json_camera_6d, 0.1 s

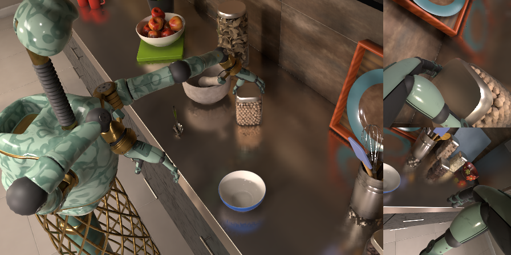R -85 112 965, 11 72 69, 96 10 -26, 81, tips 13 -10 103, 18 89 104, 3 90 105. L 215 -134 1497, 11 65 75, -99 5 11, 81, tips 12 14 101, 18 -92 102, 3 -89 105. Camera 1092, -11 -72 -69
{"right": {"position": [-0.085, 0.112, 0.965], "rotation": [0.260, -0.689, 0.676, 0.959, 0.104, -0.263], "gripper": 0.081, "thumb": [0.013, -0.010, 0.103], "index": [0.018, 0.089, 0.104], "middle": [0.003, 0.090, 0.105]}, "left": {"position": [0.215, -0.134, 1.497], "rotation": [-0.028, 0.756, -0.654, -0.993, 0.054, 0.105], "gripper": 0.081, "thumb": [0.012, 0.014, 0.101], "index": [0.018, -0.092, 0.102], "middle": [0.003, -0.089, 0.105]}}

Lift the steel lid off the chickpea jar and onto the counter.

{"right": {"position": [-0.085, 0.112, 0.965], "rotation": [0.260, -0.689, 0.677, 0.959, 0.105, -0.262], "gripper": 0.081, "thumb": [0.013, -0.010, 0.103], "index": [0.018, 0.089, 0.104], "middle": [0.003, 0.090, 0.105]}, "left": {"position": [0.215, -0.133, 1.498], "rotation": [-0.029, 0.756, -0.653, -0.993, 0.051, 0.103], "gripper": 0.077, "thumb": [0.012, 0.002, 0.104], "index": [0.018, -0.080, 0.106], "middle": [0.003, -0.083, 0.106]}}
